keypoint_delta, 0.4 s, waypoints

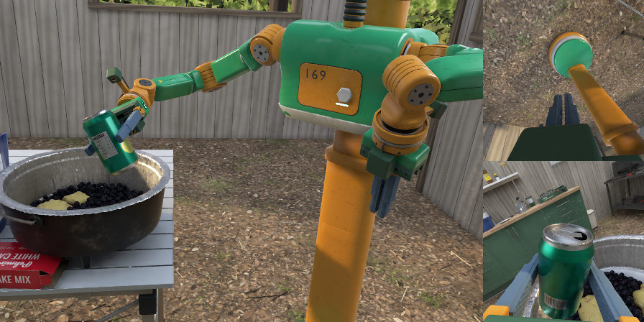R -245 288 782, -12 21 -97, -86 47 21, 64. L 235 307 605, 10 93 36, -70 -19 69, 3. Camera 508, 2 37 93, 100 -5 0

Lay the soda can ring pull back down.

R502523500490476501534504491 L500500501497499504503501498
